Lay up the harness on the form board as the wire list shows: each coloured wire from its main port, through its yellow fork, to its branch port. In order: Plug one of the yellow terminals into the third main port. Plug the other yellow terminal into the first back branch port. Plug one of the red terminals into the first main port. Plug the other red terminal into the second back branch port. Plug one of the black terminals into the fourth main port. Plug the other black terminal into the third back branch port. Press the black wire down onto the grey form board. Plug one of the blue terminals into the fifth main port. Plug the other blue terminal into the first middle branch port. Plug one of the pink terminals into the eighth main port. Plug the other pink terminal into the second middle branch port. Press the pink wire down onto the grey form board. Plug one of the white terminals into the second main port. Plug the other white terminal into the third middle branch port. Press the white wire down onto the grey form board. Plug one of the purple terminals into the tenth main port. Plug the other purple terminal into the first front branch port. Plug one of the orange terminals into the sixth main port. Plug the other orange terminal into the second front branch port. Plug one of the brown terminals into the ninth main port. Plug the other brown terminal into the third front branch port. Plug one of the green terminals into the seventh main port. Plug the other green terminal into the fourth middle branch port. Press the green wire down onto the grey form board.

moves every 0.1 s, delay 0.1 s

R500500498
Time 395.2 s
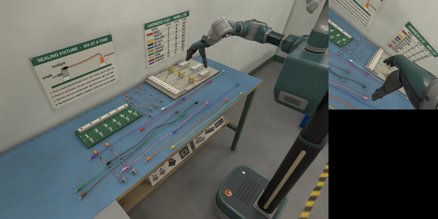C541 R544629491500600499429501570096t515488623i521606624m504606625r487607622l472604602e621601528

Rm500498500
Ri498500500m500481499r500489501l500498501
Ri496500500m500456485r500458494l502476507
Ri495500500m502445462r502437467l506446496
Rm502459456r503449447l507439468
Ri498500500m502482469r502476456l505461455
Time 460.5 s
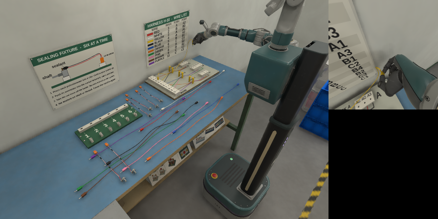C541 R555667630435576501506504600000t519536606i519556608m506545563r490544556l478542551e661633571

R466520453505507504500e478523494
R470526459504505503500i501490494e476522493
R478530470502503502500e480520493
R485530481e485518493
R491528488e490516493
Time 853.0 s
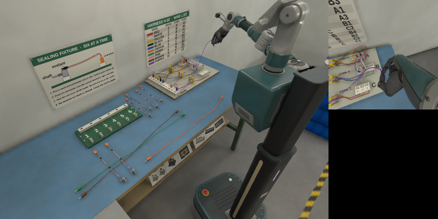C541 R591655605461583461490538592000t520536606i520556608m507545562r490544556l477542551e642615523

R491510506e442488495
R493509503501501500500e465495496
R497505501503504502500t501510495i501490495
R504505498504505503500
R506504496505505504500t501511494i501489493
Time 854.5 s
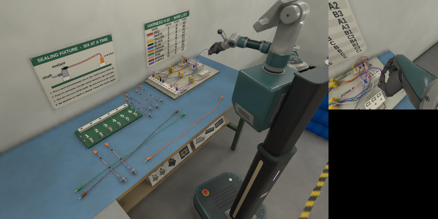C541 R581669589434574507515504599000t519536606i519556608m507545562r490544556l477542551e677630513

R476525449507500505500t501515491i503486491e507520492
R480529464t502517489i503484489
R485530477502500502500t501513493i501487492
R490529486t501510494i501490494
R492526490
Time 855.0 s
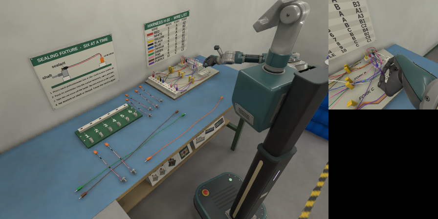C541 R572683573430571513516498599000t519536606i519556608m507545562r490544556l477542551e677641511

R495515494
hold
hold
hold
hold
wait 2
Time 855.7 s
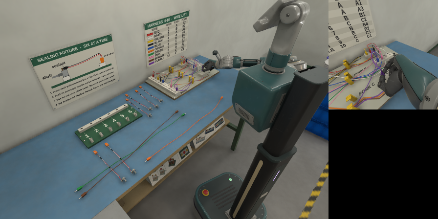C541 R571687572430571513516498599000t520535606i518556608m507545562r490544556l477542551e676643510

R500499500
hold
hold
hold
R500506501500500499500
R500512503
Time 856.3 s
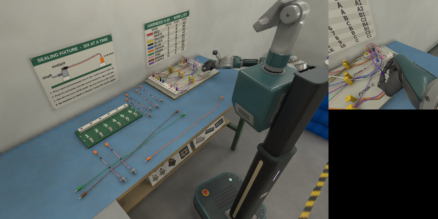C541 R571687572430571513516498599000t520535606i519556608m507545562r490544556l477542551e676643510

R500513502
R500508500
R500503498501501500500
Rt500512494i502489494
R500502498t500514492i503487492
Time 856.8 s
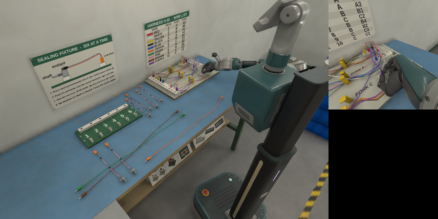C541 R571691573431571514516497599000t520536606i518556608m507545562r490544556l477542551e675645510

Rt500516490i503485490
Rt501518488i504483488
R500500498t502521486i505480486
R500496499t501518489i503483488e501494502
R499495499t500513492i503487492m500500499r500500499l501500499
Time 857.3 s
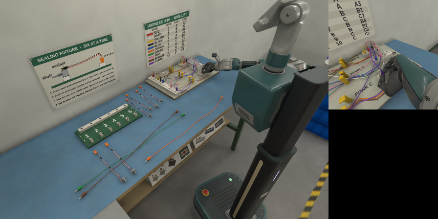C541 R572691573431571513516497599000t519536606i519556608m507545562r490544556l477542551e675645510

R497496499t500515491i503486490l501500500
R497499499500500499500t500511494i502489493
R497500499t500510495i502490494
R499501499m500500501
R500502499r500500501
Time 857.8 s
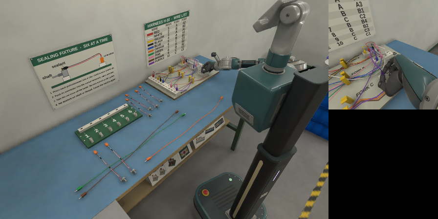C541 R571690573431572513516497599000t519536606i518556608m507545562r490543555l478542550e674644511

R500503499
Rt501512493i503488492
Rt500515492i503486491
Rt501517490i504484489
Rt501519488i504482487
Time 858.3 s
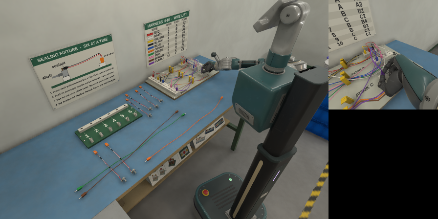C541 R571691573431571513516497599000t519536606i518556608m507545562r490543556l478542551e674644511

Rt502522485i505479484
R500500498
R500497499499500500500
R503497498
R506497498t501518488i504482487r500500499
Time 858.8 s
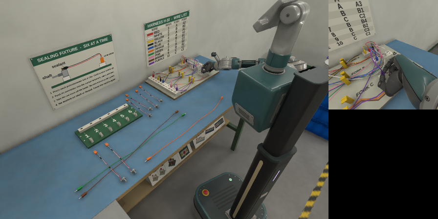C541 R571690573431572513516498599000t519536606i519556608m507545562r490543556l478542551e675644511

R505499497t500514491i503486490m500500499l500500499
R502500498t499510494i502490493
R499502498
R499502499
R499501499
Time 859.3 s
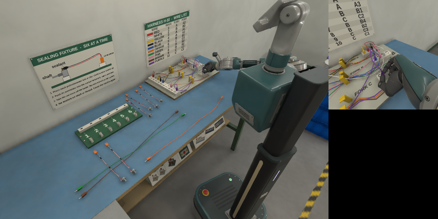C541 R572690573431571513516498599000t518536606i518557608m507545562r490543555l478542550e676644510

hold
Rt500512493i503487492m500500501r500500501l501500501
Rt500515492i503485491
Rt501517490i504483489
R500502499t502520488i505480486
R499503499501500501500t502522486i505479484
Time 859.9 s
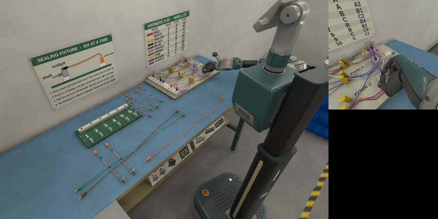C541 R572690573431571513516498599000t519536606i518556608m507545562r490543556l478542551e676644510

hold
R500502498
R500502498
R499502497
R499502496
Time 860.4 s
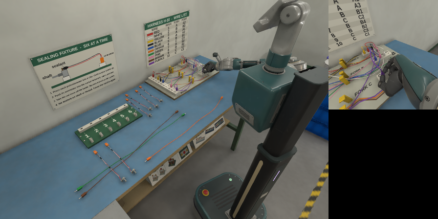C541 R573690573431571514516497599000t519536606i518557608m507545562r490543556l478542551e676644510

hold
R499502497
hold
hold
R499499498500500499500
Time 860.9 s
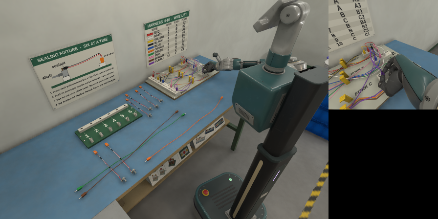C541 R572690573431571514516497599000t518536606i519557608m507545562r490543556l478542551e676645510

R500498499
R497497498
R495497498t501518489i504482487r499500499
R495499498t500514492i503485490m500500499r499501498l500500499
Rt499510494i502489493
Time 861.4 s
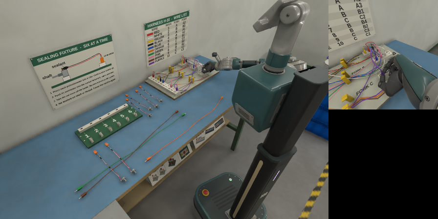C541 R571690572431571513516497599000t518536606i519557609m507545562r490543555l478542550e675645510

R500502499
R500502498t501510495r500500501l500500501
hold
Rt502512494i503487492m500500501
Rt502514492i504485490
